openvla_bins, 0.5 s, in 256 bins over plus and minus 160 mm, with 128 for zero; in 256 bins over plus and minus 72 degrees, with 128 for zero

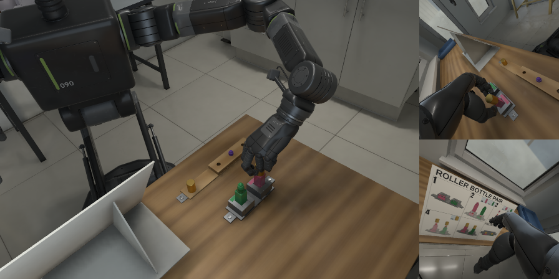R -376 30 539, 9 72 69, 35 62 -70, 96, tips 15 -12 123, 21 106 124, 4 106 125, -13 107 122, -28 104 102. L 121 59 715, 10 71 69, 88 -38 27, 28, tips 15 -25 124, 24 -68 125, 6 -68 125, -10 -41 63, -22 -40 57. Base. Camera 641, -9 -72 -69

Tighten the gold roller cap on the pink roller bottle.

128 128 128 128 128 128 255 128 128 128 128 128 128 128 128 128 128 128 128 128 128 128 127 128 128 121 70 74 75 128 128 128 128 128 128 128 128 128 128 129 130 128 128 129 128 128 128
